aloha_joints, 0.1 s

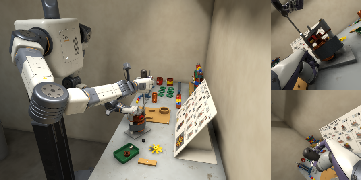R joints 62 41 -90 108 116 4 37, 491 63 315, -23 96 -14, 97 22 -5, 25, tips 16 23 125, 24 63 126, 8 64 126, -10 43 56, -22 41 51. L joints -21 -4 -10 95 -12 2 4, 465 91 18, 63 -11 -77, -76 13 -64, 0, tips 21 -44 80, 17 -49 125, 6 -44 74, -10 -41 66, -22 -39 60. Torso joints 904. Base. Camera 668 -846 644, -22 89 -39, 97 24 -1
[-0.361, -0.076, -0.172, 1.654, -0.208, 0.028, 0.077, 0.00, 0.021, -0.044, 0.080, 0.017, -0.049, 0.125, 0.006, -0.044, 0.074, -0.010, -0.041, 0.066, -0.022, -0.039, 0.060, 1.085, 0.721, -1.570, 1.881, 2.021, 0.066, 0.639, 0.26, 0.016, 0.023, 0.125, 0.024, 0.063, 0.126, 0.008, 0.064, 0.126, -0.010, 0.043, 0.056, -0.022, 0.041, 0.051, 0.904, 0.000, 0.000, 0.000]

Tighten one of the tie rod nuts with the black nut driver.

[-0.352, -0.075, -0.166, 1.618, -0.209, 0.023, 0.075, 0.00, 0.021, -0.044, 0.080, 0.021, -0.032, 0.117, 0.006, -0.044, 0.074, -0.010, -0.041, 0.066, -0.022, -0.039, 0.059, 1.298, 0.697, -1.869, 1.952, 2.244, 0.383, 0.549, 0.11, 0.020, 0.069, 0.104, 0.020, 0.040, 0.117, 0.005, 0.041, 0.115, -0.010, 0.044, 0.056, -0.021, 0.041, 0.051, 0.904, 0.000, 0.000, 0.000]
